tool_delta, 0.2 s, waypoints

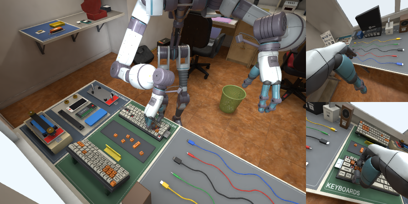R 11 684 535, 13 99 -4, -69 6 -73, 7, tips 24 39 134, 26 79 138, 9 54 92. L 400 433 479, 0 100 0, -8 0 100, 119, tips 21 14 152, 30 -130 154, 6 -130 154. Base. Camera 722, -1 70 72, 100 1 0

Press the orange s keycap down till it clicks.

R519547492496501511500t500500499i500500499m500500499 L500500499500500500500 B500500500
